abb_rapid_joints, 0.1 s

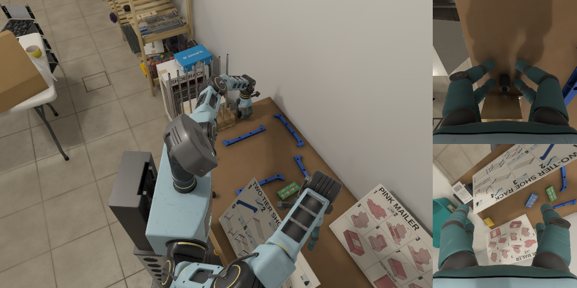R joints 152 21 -124 98 -35 83 145, 399 -68 421, 0 0 -100, 0 100 0, 112, tips 19 -66 131, 19 66 131, -19 66 131, -19 -66 131. L joints 13 87 -57 48 -60 59 -109, 240 722 20, -3 -2 -100, 50 -86 0, 32, tips 19 24 131, 19 -24 131, -19 -24 131, -19 25 131. Torso joints 719. Base. Camera 177 -418 1273, -4 59 -81, 100 7 -1
T_ROB_R: MoveAbsJ [151.7,21.0,-123.8,97.6,-34.9,83.4,145.2], vmax, fine, tool0;
T_ROB_R: g_MoveTo 111.7;
T_ROB_R: Set_thumb [18.6,-65.9,131.1];
T_ROB_R: Set_index [18.6,65.7,131.2];
T_ROB_R: Set_middle [-18.6,65.7,131.2];
T_ROB_R: Set_ring [-18.6,-65.7,131.2];
T_ROB_L: MoveAbsJ [12.7,87.4,-56.5,48.1,-59.9,58.7,-109.1], vmax, fine, tool0;
T_ROB_L: g_MoveTo 32.1;
T_ROB_L: Set_thumb [18.6,24.2,131.0];
T_ROB_L: Set_index [18.6,-24.1,131.3];
T_ROB_L: Set_middle [-18.6,-24.1,131.3];
T_ROB_L: Set_ring [-18.6,24.8,131.3];
Set_torso [718.9];
Set_base [0.0,0.0,0.0];

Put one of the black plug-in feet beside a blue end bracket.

T_ROB_L: MoveAbsJ [12.7,87.4,-56.6,48.1,-59.9,58.7,-109.1], vmax, fine, tool0;
T_ROB_L: g_MoveTo 22.8;
T_ROB_L: Set_thumb [18.6,19.2,131.0];
T_ROB_L: Set_index [18.6,-18.1,131.3];
T_ROB_L: Set_middle [-18.6,-18.1,131.3];
T_ROB_L: Set_ring [-18.6,19.8,131.3];
Set_base [0.1,-0.1,0.0];
